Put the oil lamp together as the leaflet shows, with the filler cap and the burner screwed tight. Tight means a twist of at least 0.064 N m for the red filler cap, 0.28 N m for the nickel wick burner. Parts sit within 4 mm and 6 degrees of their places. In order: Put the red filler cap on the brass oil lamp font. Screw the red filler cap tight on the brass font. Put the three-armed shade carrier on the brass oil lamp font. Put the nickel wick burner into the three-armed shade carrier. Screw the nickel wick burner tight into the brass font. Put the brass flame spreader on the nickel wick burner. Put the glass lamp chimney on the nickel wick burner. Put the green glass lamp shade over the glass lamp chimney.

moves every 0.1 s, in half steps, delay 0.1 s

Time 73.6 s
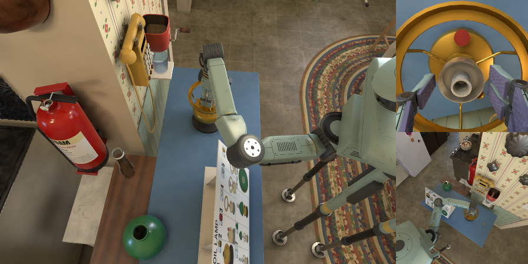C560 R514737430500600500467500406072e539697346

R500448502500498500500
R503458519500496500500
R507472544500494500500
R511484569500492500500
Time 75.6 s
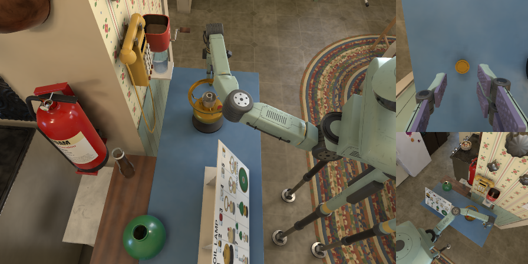C560 R519763484500600499491499400042e537708396

hold
R500520498
R500540498
R500556498
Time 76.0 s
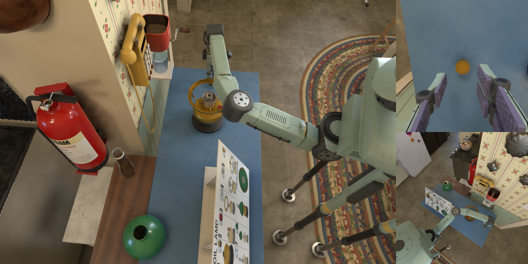C560 R519764484500600500491500400042e537709396

R500560500
R500554498
R498540498
R498520500
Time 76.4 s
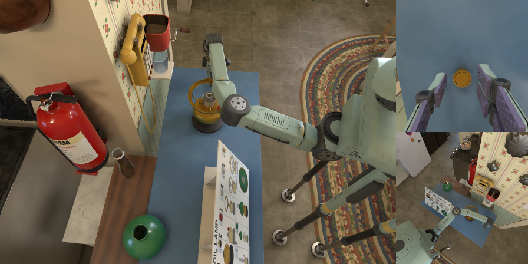C560 R519777484500600499491499400042e536715395

R500506500
hold
R500500500500500500472
hold
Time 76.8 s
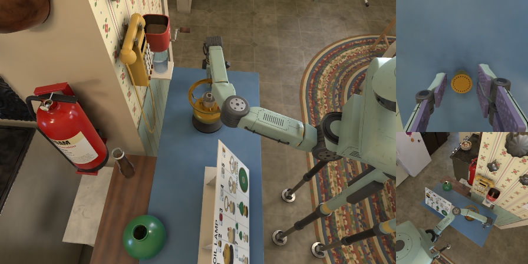C560 R519778484500600499491499400042e536716395

hold
hold
hold
hold
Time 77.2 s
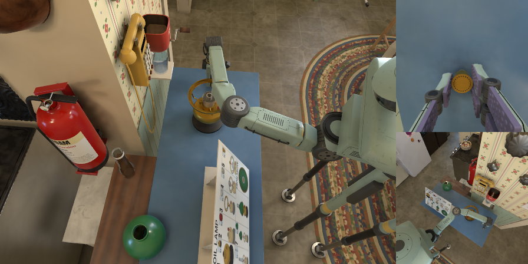C560 R519778484500600499491499400025e536716395

hold
hold
hold
hold
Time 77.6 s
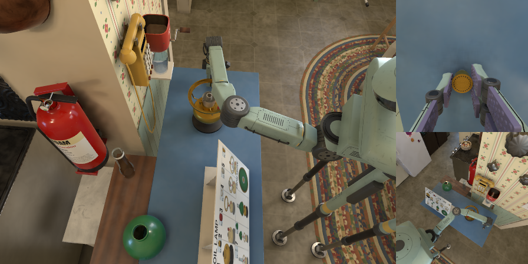C560 R519778484500600499491499400025e536716395

R500476500
R500452500
R500424498500496500500
R501412492500492500500
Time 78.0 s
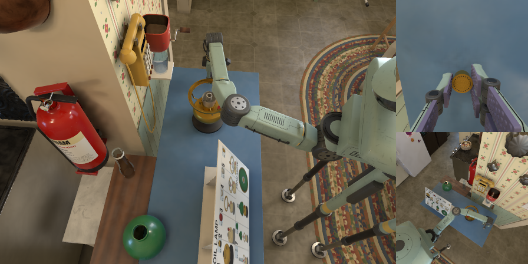C560 R519770484500600500492500400025e536712395

R500402478500488500500
R500404464500484500500
R502406452500484498500
R505406446500486498500e508442453
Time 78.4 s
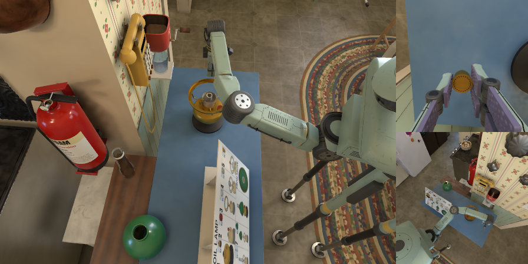C560 R519749477499600500502500400025e537701389

R507406448502490498500e510446453
R507404448502492498500
R504410440502490498500
R500422429500488498500
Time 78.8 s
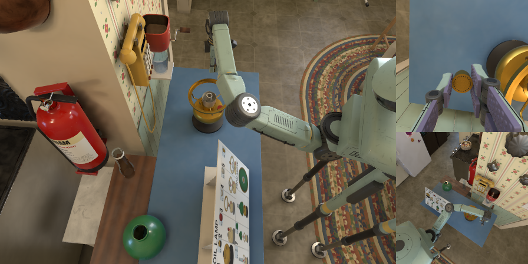C560 R520730465500600503510503400025e539691378

R492440415500486498500
R486458404498484498500
R481478397498480500500
R479488397496476499500
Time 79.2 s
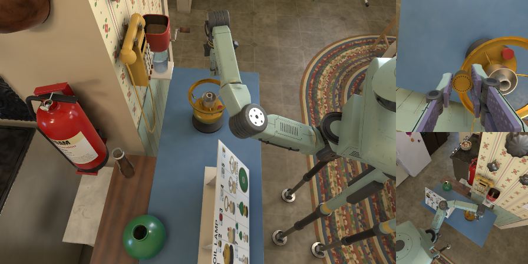C560 R518720446500600503521503402025e541686362

R478498405496468499500
R482506426496466499500
R489522456496476499500
R497532483
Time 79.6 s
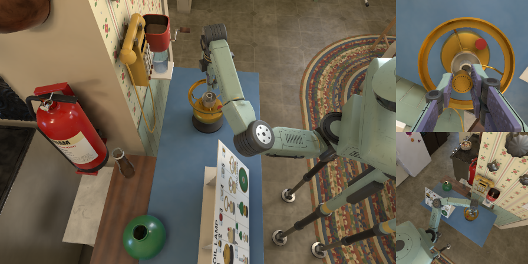C560 R514721430500600501541501409025e544685349

R500526498
hold
R500502500
hold
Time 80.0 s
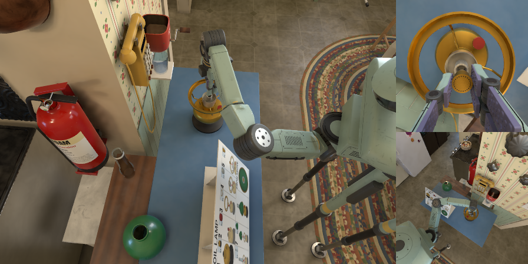C560 R514724430500600500542500409025e543687348

hold
hold
R500502500
R500506500
R498510502
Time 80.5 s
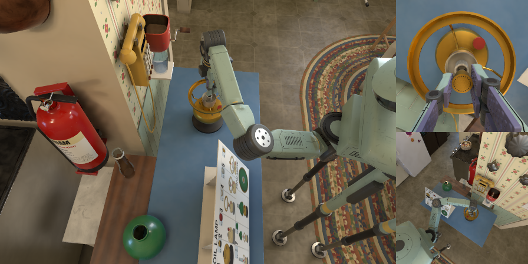C560 R514725430500600500542500409025e543687348

R498512502
R498510500
R500510500
R500510500
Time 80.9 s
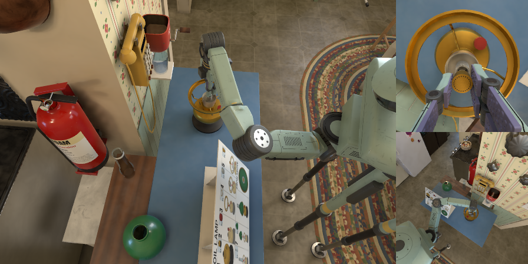C560 R514727430500600500542500409025e543688348

R500510500
R500510500
R500512500
R500512500
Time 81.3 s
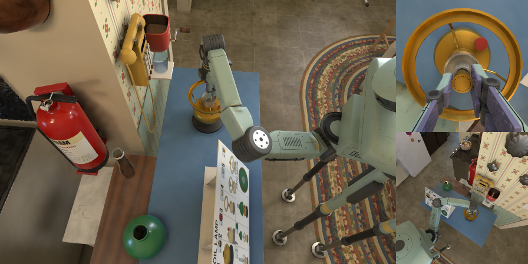C560 R514730430500600500542500409025e542689347

R500512500
R500508500
R500506500
R500504500
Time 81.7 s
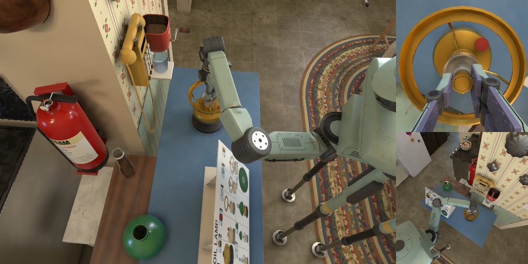C560 R514731430500600500542500409025e542690347

R500504500
hold
hold
R500502500500500500517
hold
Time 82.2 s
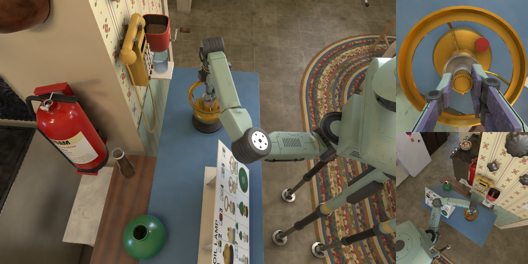C560 R514732430500600500542500409025e542690347

hold
hold
hold
hold
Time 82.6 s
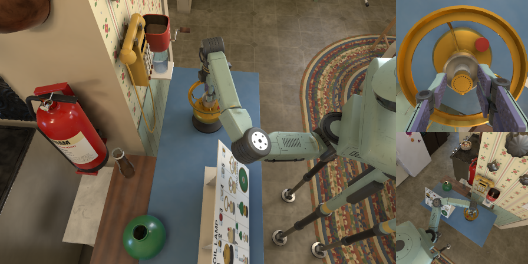C560 R514732430500600500542500409042e542690347

R500488500
R500466500
R498450498503494494527
R495450493509478483500
R487460480513464474500
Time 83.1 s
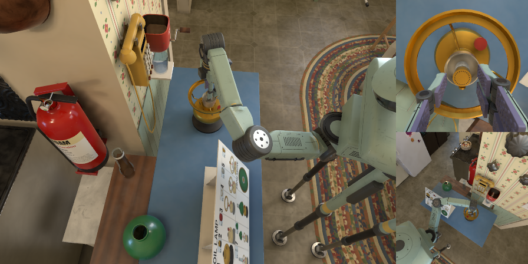C560 R514725430503600502545500411044e543688348

R474470463516456466500
R459478444518450465500
R449488432518448467500e506522454
R441496419515446470500
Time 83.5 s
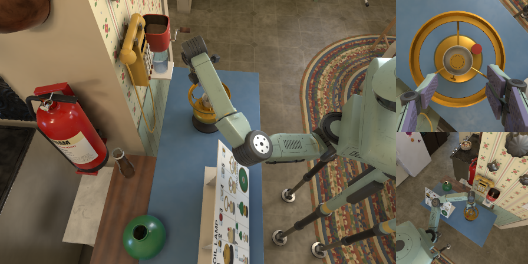C560 R509719423521597515568497427069e543691343

R438500412512444476500
R440504411511442482500
R440506411508438489500
R444508413507438497500
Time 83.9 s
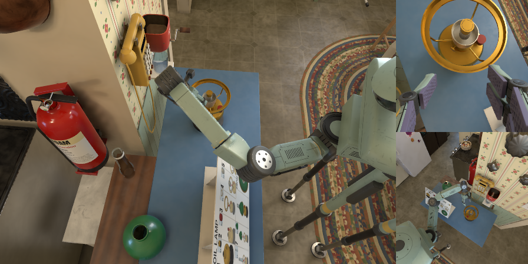C560 R494719403527589537592487464069e547696328

R451508421505438505500
R452508423506436511500e558494423
R452506427508438515500
R447506428507438519500
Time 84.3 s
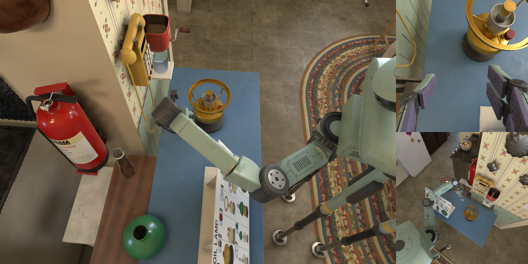C560 R483721387503587549599492509069e558696313

R443508429509440520500
R433508428513440520500
R424508424515440521500
R417508427517440519500
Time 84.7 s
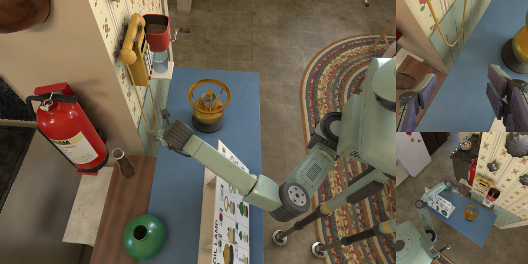C560 R470722372470581549587502550069e568697302

R414510433517440517500
R416514443517440517500
R422516456515442517500
R440516473512450514500e501486504
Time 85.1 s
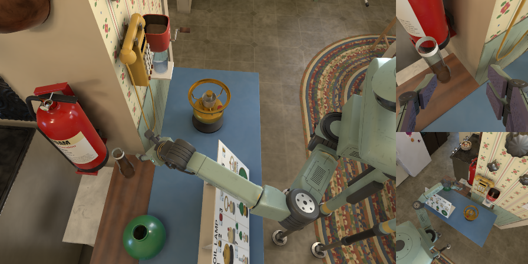C560 R453725358441570539557502582069e571697300

R459514489508460512500e495498503
R478512498505474507500e496504501
R491506503e496504501
R498502502500496502500
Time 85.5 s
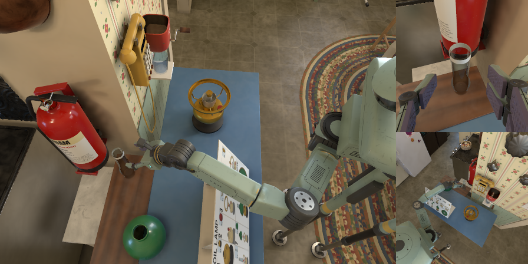C560 R445727356429565527536500593069e571697301

R500500502
R500500502500500500500
R493506503
R479518505
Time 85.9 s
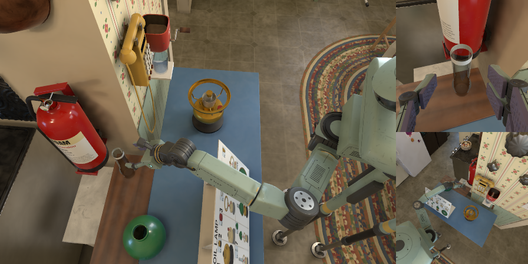C560 R445727356428564526534500594069e570697301

R466532510
R457538513
R457538515
R459536515
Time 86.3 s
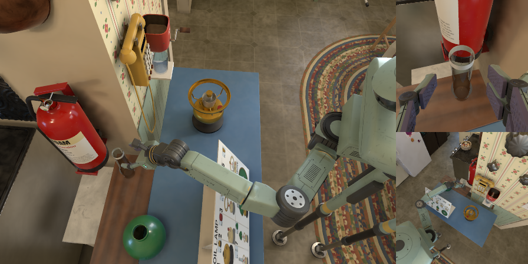C560 R438734358428564527535500594069e563702305

R463534514
R463534512
R465532512
R470526511
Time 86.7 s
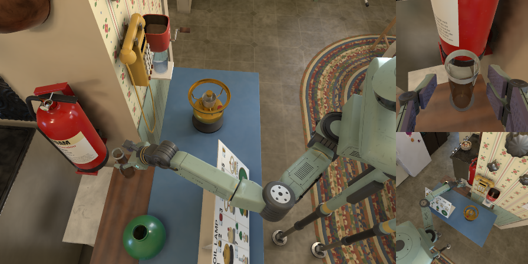C560 R430741361428564527535500594069e556706310

R478518508
hold
hold
hold
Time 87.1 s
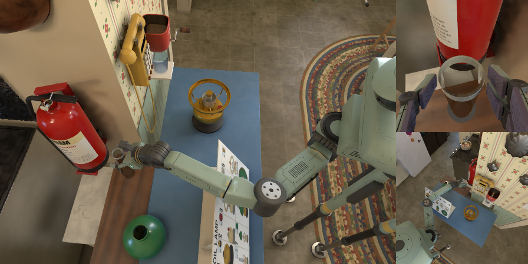C560 R426744363428564527535500594069e554708312

R500500500500500500462
hold
hold
hold
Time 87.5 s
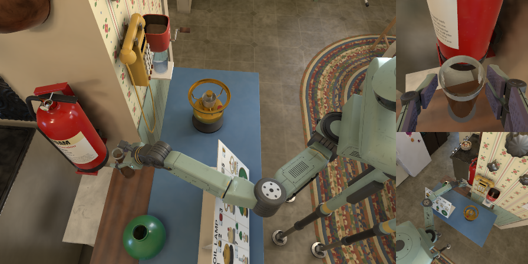C560 R426744363428564526535500594063e554708312

hold
hold
hold
hold
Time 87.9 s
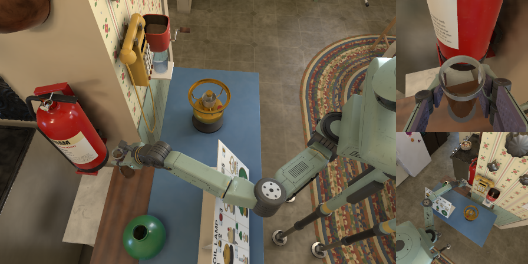C560 R426744363428564527535500594043e554708312

hold
hold
R500478500
R502454500
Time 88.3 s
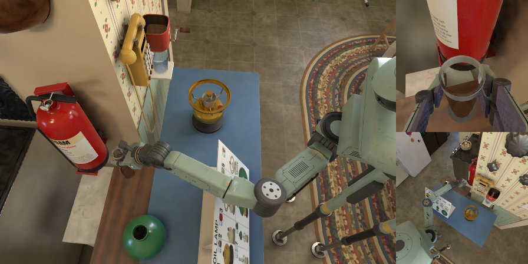C560 R426744363428564527535500594043e554708312

R506432501498496500500
R513426504498492502500
R535426518498490502500
R560432530498488502500e533452487
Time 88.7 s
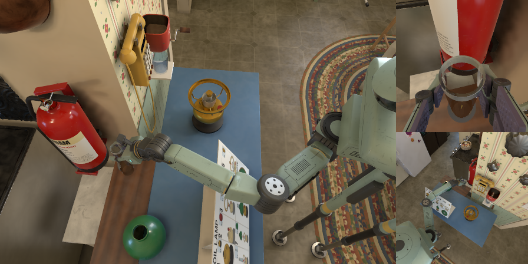C560 R428730363427564523531501595043e557698313

R576438539496488501500e530478479
R582446544498490500500e524500476
R585450549498492500500e518506481
R585450551500494500500e515498486
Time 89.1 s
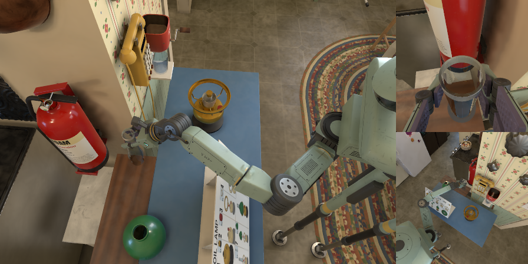C560 R444718372425564516523503597043e562695309

R582450553e510498491
R578452554e504496499
R579452560e495502505
R577448562500502500500e488498512
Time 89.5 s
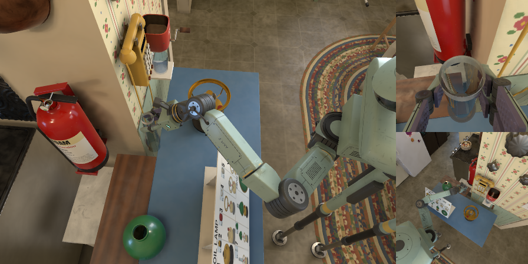C560 R461708382424564514521503598043e564694308

R574446565500506500500
R570446567502508498500e486486522
R569446571502508498500e477494529
R565450570502508498500e474492532
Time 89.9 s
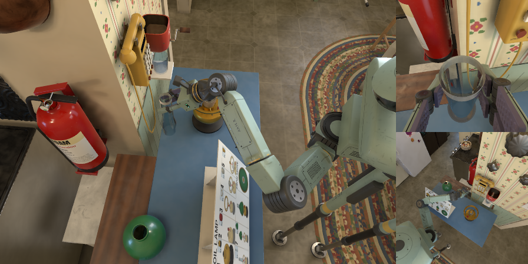C560 R477696396425564518525503597043e561692312

R567454572502508498500e469492539
R569458573502508498500e471490542
R572464575502508498500e468492547
R575472574500508500500e467492551
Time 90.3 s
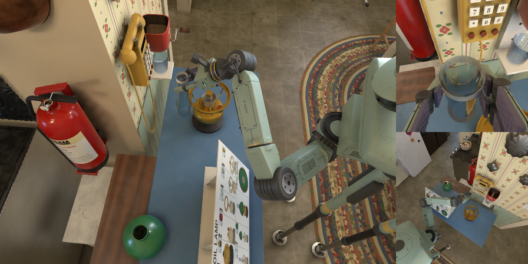C560 R491687411427564523530501595043e555690321

R577480574500506500500e475482551
R577486572502504500500
R570492563
R555500546
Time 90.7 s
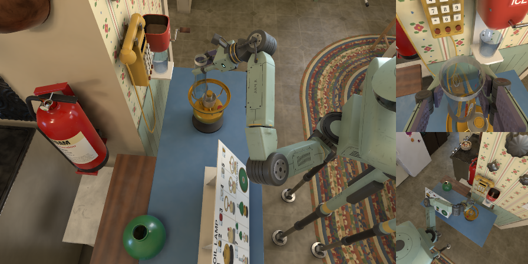C560 R505684424427564526534501594043e551686328

R534522528
R512540510
R502548502
R500542500
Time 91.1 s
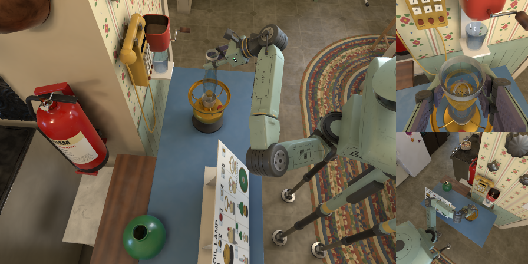C560 R513689431427564526534500594043e551685331

R500526500
hold
hold
hold
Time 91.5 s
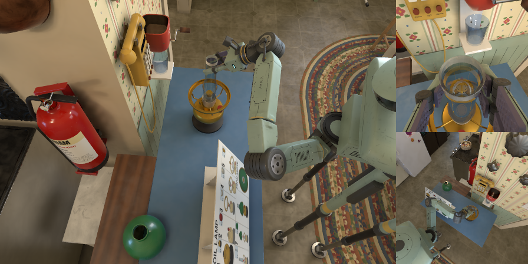C560 R513694431428564526534500594043e550687331

R500502500
R500506500
R500510500
R498510500500500498500
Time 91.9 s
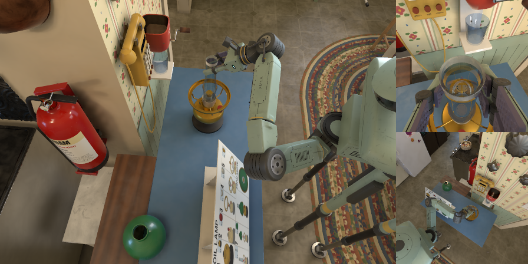C560 R513695431428564526534500594043e550687330

R500510500
R500510500
R500508500
R500508498
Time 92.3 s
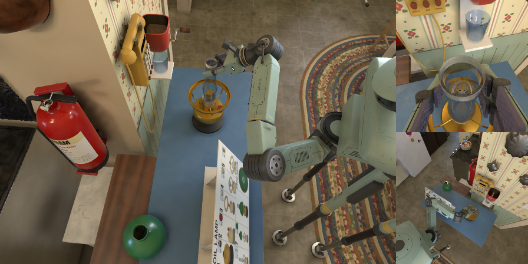C560 R513697431428564526534500594043e550688330

R500510498
R500512500
R500512500
R500512500
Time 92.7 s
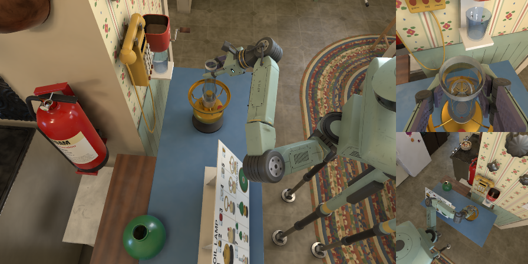C560 R513699431428564526534500594043e549689329

R500508500
R500504500
R500504500
hold
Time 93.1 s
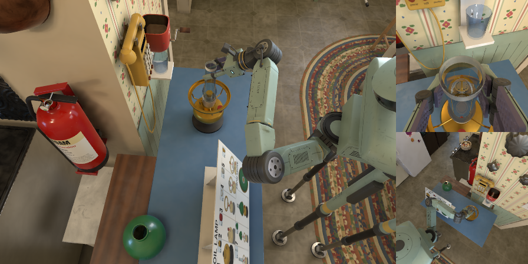C560 R513701431428564526534500594043e549690329

R500504500
hold
hold
R500500500
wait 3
R500500500500500500523
hold
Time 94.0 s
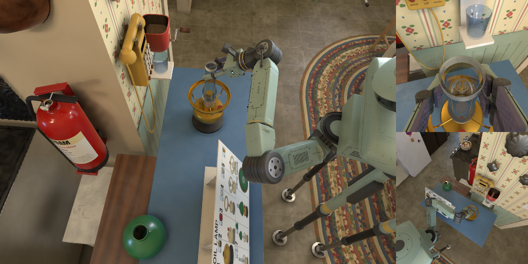C560 R513701431428564526534500594043e549690329

hold
hold
hold
hold
